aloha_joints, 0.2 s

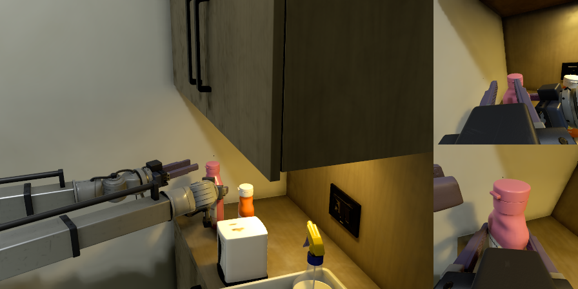R joints -18 189 214 63 -51 -72, 906 283 116, 39 85 -36, 91 -41 0, 63. L joints 2 70 86 -96 -16 96, 832 272 208, 95 32 3, 32 -95 -1, 32. Torso joints 502. Camera 539 -1026 744, 26 90 -34, 96 -28 -2
[0.043, 0.070, 0.086, -1.681, -0.288, 1.671, 0.40, -0.316, 0.189, 0.214, 1.094, -0.887, -1.253, 0.78, 0.502]

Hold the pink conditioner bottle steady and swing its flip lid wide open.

[0.041, 0.070, 0.086, -1.682, -0.290, 1.672, 0.40, -0.316, 0.189, 0.214, 1.095, -0.887, -1.253, 0.66, 0.502]
